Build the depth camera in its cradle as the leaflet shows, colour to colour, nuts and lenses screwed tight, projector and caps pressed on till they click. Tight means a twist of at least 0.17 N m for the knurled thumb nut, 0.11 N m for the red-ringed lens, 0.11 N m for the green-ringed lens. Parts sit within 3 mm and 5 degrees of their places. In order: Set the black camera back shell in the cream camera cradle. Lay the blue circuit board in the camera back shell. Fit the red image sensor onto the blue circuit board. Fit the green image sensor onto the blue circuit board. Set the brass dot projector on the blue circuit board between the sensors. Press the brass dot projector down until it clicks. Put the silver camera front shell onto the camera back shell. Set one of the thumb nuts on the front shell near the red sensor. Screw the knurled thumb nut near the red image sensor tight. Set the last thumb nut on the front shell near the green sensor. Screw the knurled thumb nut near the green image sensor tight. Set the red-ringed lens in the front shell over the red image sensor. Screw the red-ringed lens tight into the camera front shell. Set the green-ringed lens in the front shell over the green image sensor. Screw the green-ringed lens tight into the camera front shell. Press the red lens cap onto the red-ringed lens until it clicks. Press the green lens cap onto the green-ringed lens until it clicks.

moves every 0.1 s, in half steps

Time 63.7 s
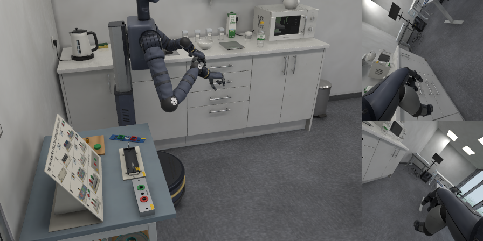C528 R559697722532594512588466533027t515518624i515576625m506543574r490540566l478539560e482687642 L531691804495594533402502482043t515493624i515414625m506457575r490460566l479461560e474666855

L506502498 B547499469
R504502499500502500500 B554498465
B560498460
B564498458
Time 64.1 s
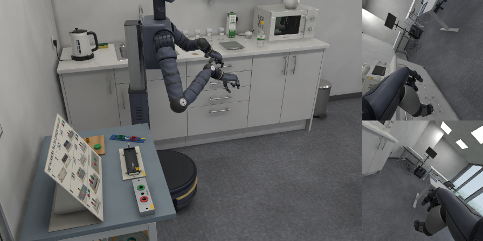C528 R580697712533594509591466523027t515518624i515576625m506543574r490540566l478539560e495687640 L562691796499594534400501493043t515493624i515414625m506457575r490460566l479461560e509667852

B567497456
B569497454
B569497455
R499500498 B568497456
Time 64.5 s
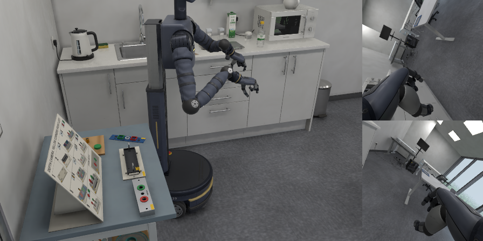C528 R605698694534594504593466510027t515518624i515576625m506543574r490540566l478539560e510687636 L599691780503594533400501507043t515493624i515414625m506457575r490460566l479461560e553667844

B565497457
B561498461
B555498465
B549498468
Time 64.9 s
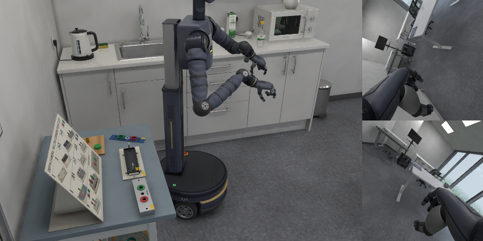C528 R625698677534594500594466499027t515518624i515576625m506543574r490540566l478539560e524687630 L628691763507594533402501518043t515493624i515414625m506457575r490460566l479461560e591667831

B541499473
B532499480
B522499486
R497496503 L495498504 B512499492
